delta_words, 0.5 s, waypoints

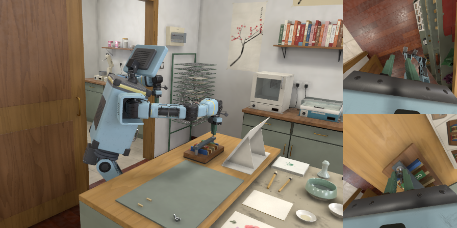R 328 611 1811, 0 100 0, 44 0 -90, 17. L -102 502 2164, 0 100 0, 33 0 -94, 30. Base. Camera 742, 1 26 97, 100 -4 0

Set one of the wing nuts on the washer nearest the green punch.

R left 1 down 7 near 1 tipaway 0 close 7 B500500500
